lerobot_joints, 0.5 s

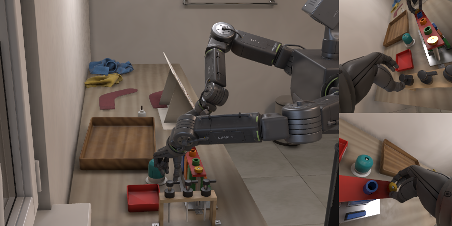R joints 109 26 -126 114 62 -79 127, 505 -126 143, 0 -1 -100, 84 -55 0, 18, tips 9 25 104, 20 56 105, 3 55 104, -8 36 47, -18 35 42. L joints 95 46 -106 72 126 -52 -51, 612 223 175, 0 0 -100, -44 90 0, 40, tips 13 -13 105, 20 -66 106, 5 -66 105, -8 -34 55, -18 -33 50. Torso joints 711. Base. Camera 776 1469 835, -12 -93 -35, -99 12 2
{"right_j1.pos": 109.3, "right_j2.pos": 26.2, "right_j3.pos": -125.9, "right_j4.pos": 114.3, "right_j5.pos": 61.9, "right_j6.pos": -78.6, "right_j7.pos": 127.2, "right_grip.pos": 22, "right_thumb_x.pos": 9.5, "right_thumb_y.pos": 25.1, "right_thumb_z.pos": 103.7, "right_index_x.pos": 20.3, "right_index_y.pos": 56.1, "right_index_z.pos": 105.1, "right_middle_x.pos": 3.5, "right_middle_y.pos": 54.5, "right_middle_z.pos": 104.4, "right_ring_x.pos": -8.1, "right_ring_y.pos": 36.1, "right_ring_z.pos": 46.7, "right_little_x.pos": -18.5, "right_little_y.pos": 35.4, "right_little_z.pos": 42.5, "left_j1.pos": 95.2, "left_j2.pos": 45.7, "left_j3.pos": -106.4, "left_j4.pos": 71.6, "left_j5.pos": 126.1, "left_j6.pos": -52.1, "left_j7.pos": -51.3, "left_grip.pos": 50, "left_thumb_x.pos": 12.9, "left_thumb_y.pos": -12.8, "left_thumb_z.pos": 104.6, "left_index_x.pos": 20.2, "left_index_y.pos": -66.2, "left_index_z.pos": 105.6, "left_middle_x.pos": 5.0, "left_middle_y.pos": -65.5, "left_middle_z.pos": 105.2, "left_ring_x.pos": -8.2, "left_ring_y.pos": -33.8, "left_ring_z.pos": 55.4, "left_little_x.pos": -18.0, "left_little_y.pos": -32.9, "left_little_z.pos": 49.8, "t1.pos": 710.7, "forward.pos": 0.0, "left.pos": 0.0, "turn_left.pos": 0.0}

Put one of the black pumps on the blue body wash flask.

{"right_j1.pos": 109.6, "right_j2.pos": 25.6, "right_j3.pos": -125.9, "right_j4.pos": 113.9, "right_j5.pos": 62.6, "right_j6.pos": -78.6, "right_j7.pos": 127.5, "right_grip.pos": 4, "right_thumb_x.pos": 14.5, "right_thumb_y.pos": 34.1, "right_thumb_z.pos": 101.8, "right_index_x.pos": 19.3, "right_index_y.pos": 51.1, "right_index_z.pos": 104.1, "right_middle_x.pos": 3.7, "right_middle_y.pos": 50.5, "right_middle_z.pos": 103.4, "right_ring_x.pos": -8.2, "right_ring_y.pos": 36.2, "right_ring_z.pos": 46.5, "right_little_x.pos": -18.2, "right_little_y.pos": 35.4, "right_little_z.pos": 42.5, "left_j1.pos": 94.2, "left_j2.pos": 45.5, "left_j3.pos": -106.4, "left_j4.pos": 71.0, "left_j5.pos": 126.1, "left_j6.pos": -51.5, "left_j7.pos": -51.7, "left_grip.pos": 39, "left_thumb_x.pos": 12.9, "left_thumb_y.pos": -17.8, "left_thumb_z.pos": 104.6, "left_index_x.pos": 20.2, "left_index_y.pos": -60.2, "left_index_z.pos": 105.7, "left_middle_x.pos": 5.0, "left_middle_y.pos": -60.5, "left_middle_z.pos": 105.2, "left_ring_x.pos": -8.3, "left_ring_y.pos": -34.1, "left_ring_z.pos": 55.3, "left_little_x.pos": -17.8, "left_little_y.pos": -32.9, "left_little_z.pos": 49.9, "t1.pos": 710.0, "forward.pos": 0.0, "left.pos": 0.0, "turn_left.pos": 0.0}
